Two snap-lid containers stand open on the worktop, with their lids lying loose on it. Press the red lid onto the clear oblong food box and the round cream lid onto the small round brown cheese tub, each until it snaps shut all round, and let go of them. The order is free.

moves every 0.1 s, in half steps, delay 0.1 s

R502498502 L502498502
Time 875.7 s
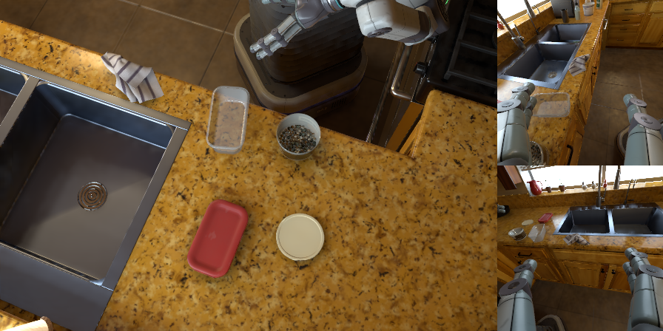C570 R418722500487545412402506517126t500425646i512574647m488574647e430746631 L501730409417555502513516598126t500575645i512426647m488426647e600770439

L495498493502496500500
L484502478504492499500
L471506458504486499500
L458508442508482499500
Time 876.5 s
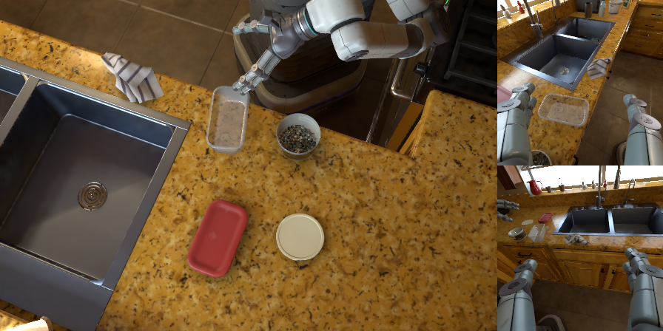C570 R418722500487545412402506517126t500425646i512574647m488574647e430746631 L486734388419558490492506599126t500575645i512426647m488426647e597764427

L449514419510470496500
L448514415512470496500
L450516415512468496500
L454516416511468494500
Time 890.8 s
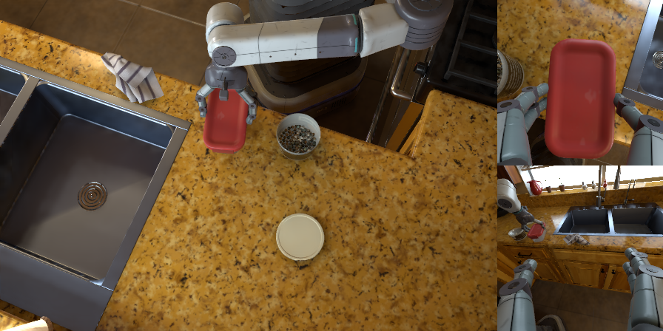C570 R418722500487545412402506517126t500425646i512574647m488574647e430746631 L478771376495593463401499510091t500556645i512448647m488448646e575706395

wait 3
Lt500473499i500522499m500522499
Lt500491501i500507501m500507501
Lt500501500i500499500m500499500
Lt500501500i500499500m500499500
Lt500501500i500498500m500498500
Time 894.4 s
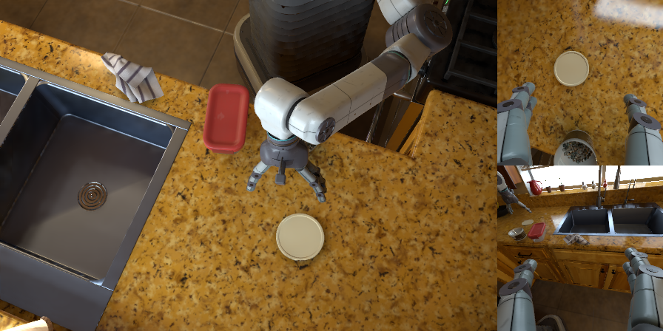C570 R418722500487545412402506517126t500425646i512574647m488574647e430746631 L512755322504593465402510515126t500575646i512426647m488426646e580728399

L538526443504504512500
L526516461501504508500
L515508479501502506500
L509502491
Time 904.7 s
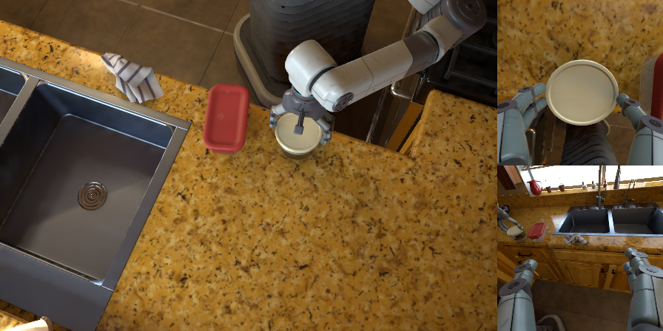C570 R418722500487545412402506517126t500425646i512574647m488574647e430746631 L520768364497599490404500527103t500563645i512443646m488443646e602735413

L500500498510500496500
L500500498510500498500
L500502498510500498500
L500502500508500497500
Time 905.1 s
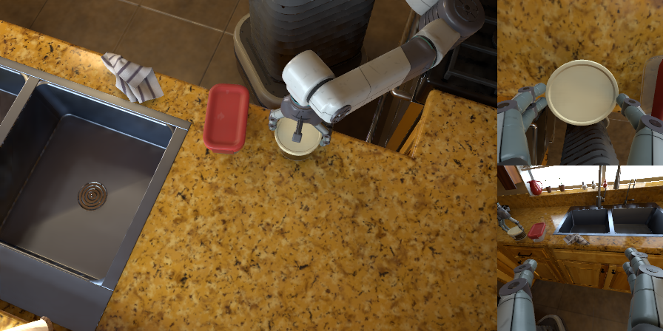C570 R418722500487545412402506517126t500425646i512574647m488574647e430746631 L520769363499600497404500527103t500563645i512443646m488443646e600733411

L502502502506500499500
L502500502
L500500502500500500500
hold
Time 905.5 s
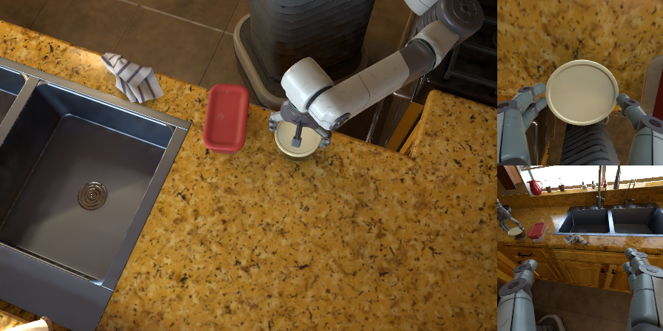C570 R418722500487545412402506517126t500425646i512574647m488574647e430746631 L520770363500600501404500527103t500563645i512443646m488443646e599732409

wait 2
L502504502t500472501i500521501m500522501
L502510502t500469500i500524500m500525500
L502516502t500467500i500526500m500526500
L502520502
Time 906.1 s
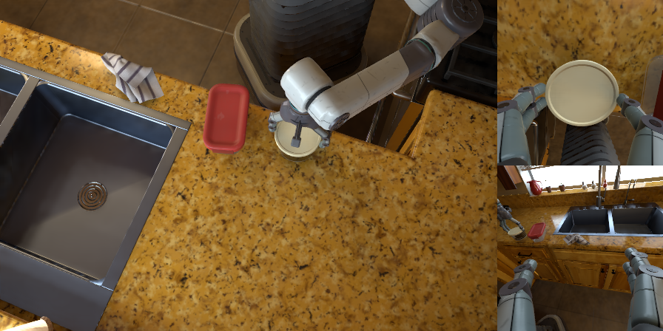C570 R418722501487545412402506517126t500425646i512574647m488574647e430746631 L520771363500600500404500527102t500562645i512443646m488443646e599732409

L502522502
L502524502
hold
hold
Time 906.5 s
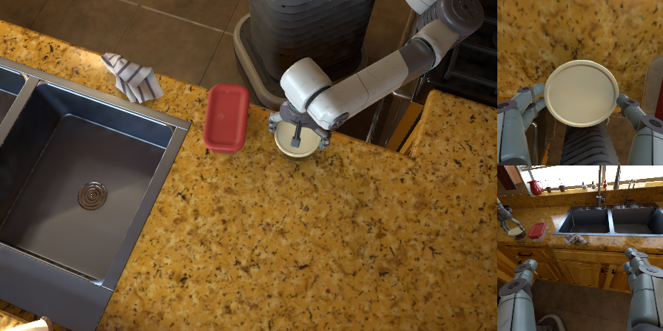C570 R418722501487545412402506517126t500425646i512574647m488574647e430746631 L520772363500600500404500527102t500561645i512442646m488442646e599732409

R502498498 L504514501
L504504501
L504494501
L505486503
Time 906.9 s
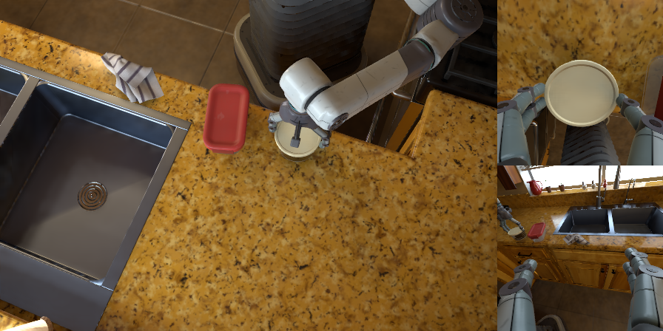C570 R418722501487545412402507517126t500425646i512574647m488574647e430746631 L520771363501600500404501527101t500561645i512443646m488443646e599732409

L503482504
L501484504
L501488504
hold
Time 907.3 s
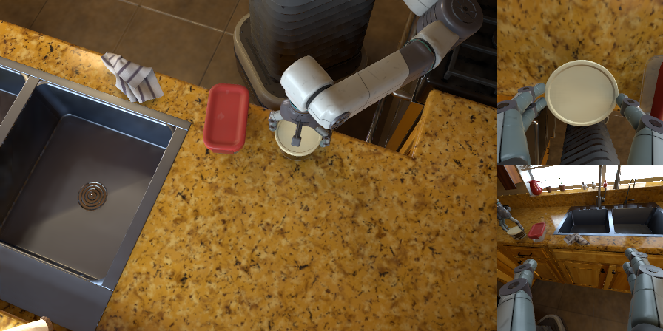C570 R418722500487545412402506517126t500425646i512574647m488574647e430746631 L520769363500600500404500527102t500562645i512443646m488443646e599732409

hold
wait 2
L501502504
L501508504
L502508502
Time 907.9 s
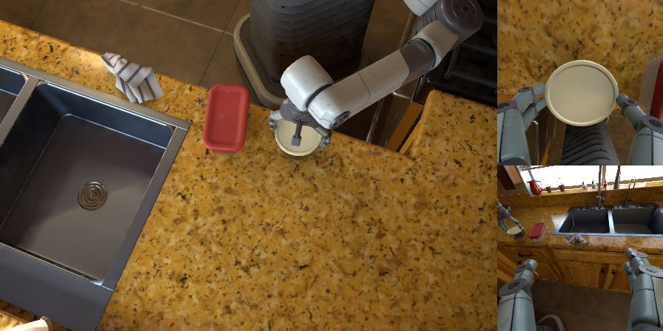C570 R418722500487545412402506517126t500425646i512574647m488574647e430746631 L520769363500600500404500527102t500562645i512443646m488443646e599732409

L502504502
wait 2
Lt500476501i500519501m500520501
Lt500492501i500507501m500507501
Lt500501500i500499500m500499500
Lt500501500i500499500m500499500
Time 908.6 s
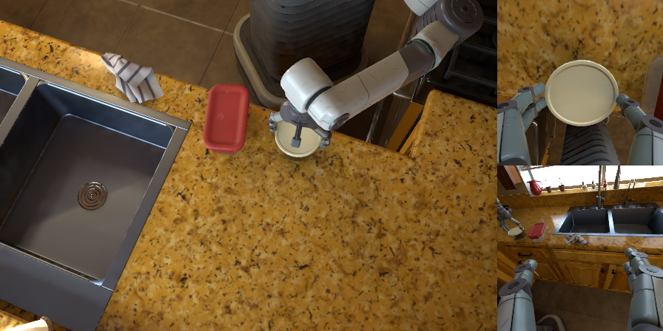C570 R418722500487545412402506517126t500425646i512574647m488574647e430746631 L520771363500600500404500527103t500563645i512442646m488442646e599732409

Lt500501500i500498500m500498500
Lt500501500i500498500m500498500
Lt500504500i500494500m500494500
Lt500509500i500490500m500490500
Lt500508501i500490501m500491501
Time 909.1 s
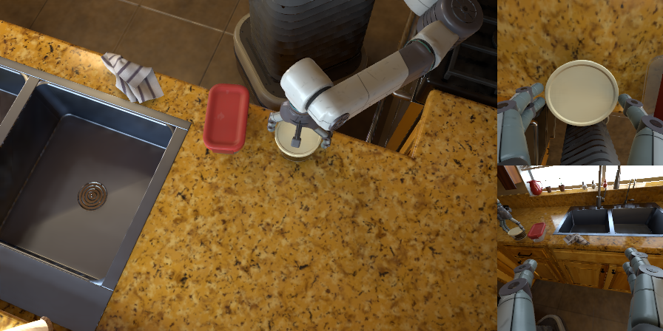C570 R418722500487545412402506517126t500425646i512574647m488574647e430746631 L520771363500600500404500527117t500569645i512435646m488435646e599732409

Li500491500m500491500
Lt500503500
Li500498500m500497500
Lt500501500
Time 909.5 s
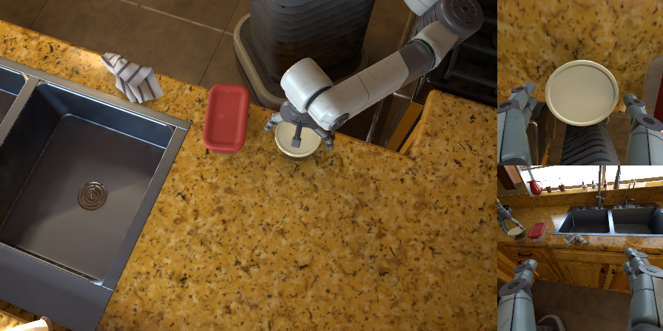C570 R418722500487545412402506517126t500425646i512574647m488574647e430746631 L520771363500600500404500527126t500575645i512426646m488426646e599732409

hold
L501494504
L503478506494500501500
L503458508488500504500
L504438514483500505500
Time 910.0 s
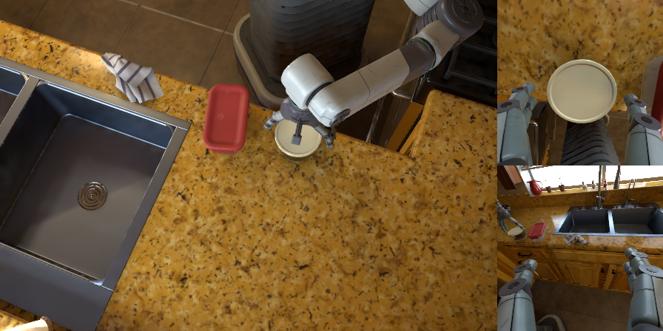C570 R418722500487545412402506517126t500425646i512574647m488574647e430746631 L520767363499600496404500527126t500575645i512426646m488426646e600733410

L506422523479500505500
L511414541477500506500e516504514
L517416554477498506500e525494518
L517426558481500505500e523496517
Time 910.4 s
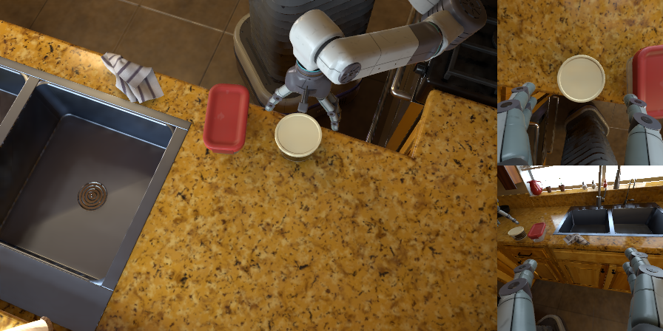C570 R418722500487545412402506517126t500425646i512574647m488574647e430746631 L522750371495598479404500526126t500575645i512426646m488426646e604734414

L515436556483500505500e514500512
L511452543488500504500e509494507
L507466529492500501500e513484504
L504482515
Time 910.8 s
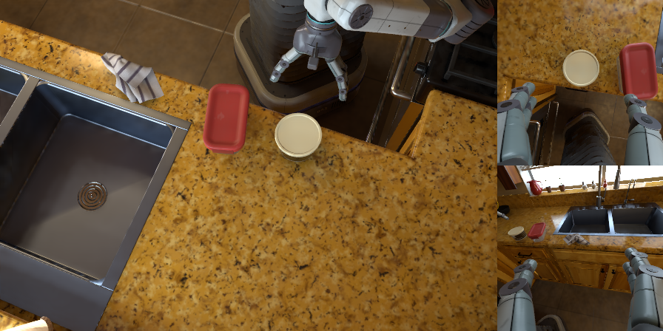C570 R418722501487545412402506517126t500425646i512574647m488574647e430746631 L524740379491595470404500527126t500575645i512426646m488426646e606734416

hold
hold
hold
hold
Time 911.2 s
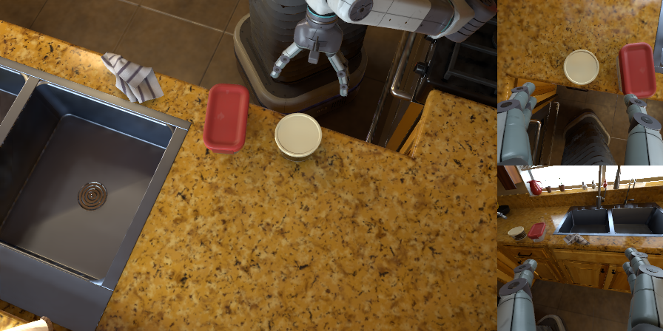C570 R418722500487545412402506517126t500425646i512574647m488574647e430746631 L524739380492595469404500526126t500575645i512426646m488426646e607732416

hold
hold
hold
hold
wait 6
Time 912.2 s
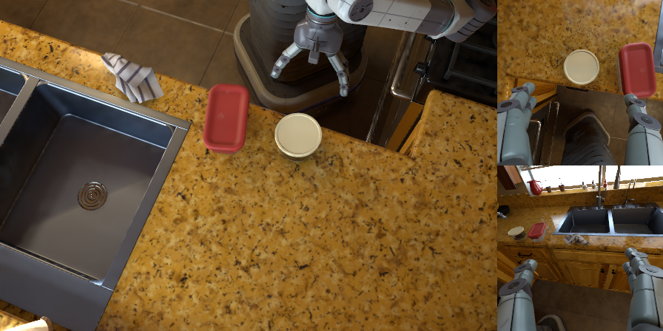C570 R418722500487545412402506517126t500425646i512574647m488574647e430746631 L524739380492595469404500526126t500575645i512426646m488426646e607732416

hold
hold
hold
hold
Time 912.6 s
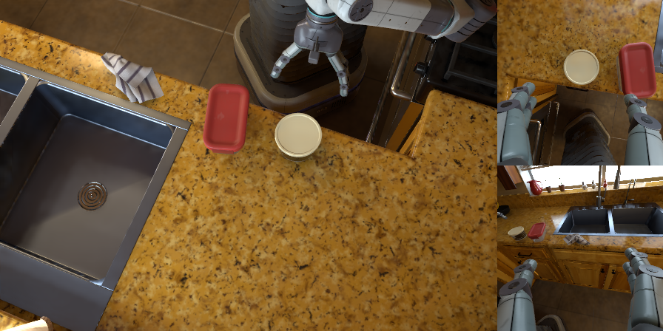C570 R418722500487545412402506517126t500425646i512574647m488574647e430746631 L524739380492595469404500527126t500575645i512426646m488426646e607732416

done
